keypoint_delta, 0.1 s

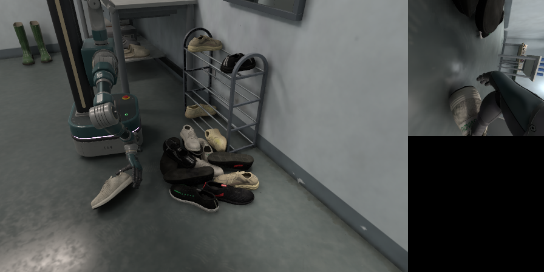R -367 998 1028, -45 66 -60, 83 7 -55, 96, tips 1 -25 115, 21 108 123, 4 108 125, -12 108 121, -28 106 101. Base. Camera 1057, 1 57 82, 100 -2 0

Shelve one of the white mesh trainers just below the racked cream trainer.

R501501500502500499502499499t537523508i500501499m500502499r500502499l500502499 B500500498
